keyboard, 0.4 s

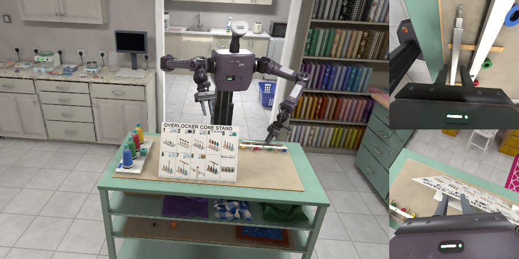R 102 657 1466, 24 82 -53, -91 -1 -42, 30. L 541 969 1713, -34 94 4, -10 1 -100, 30. Base. Camera 1808, 2 46 89, 100 -4 0

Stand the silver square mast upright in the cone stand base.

L> f5
